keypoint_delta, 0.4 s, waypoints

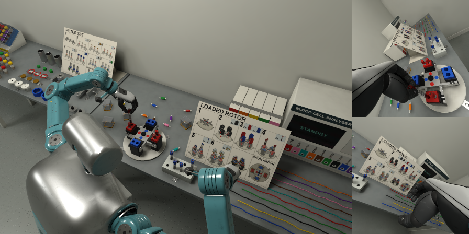R 160 781 401, 0 100 0, 71 0 71, 51, tips 15 14 124, 21 79 125, 4 80 125. L -229 887 854, -1 100 0, -100 -1 -6, 7, tips 16 -37 124, 21 -58 125, 4 -59 125. Base. Camera 1092, 0 74 68, 100 0 0

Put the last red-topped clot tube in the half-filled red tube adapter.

R501500500495500496501501503t500500500i499501500m500500500 L499507500510500500497499499t501486495i500509496m500506497 B500501500
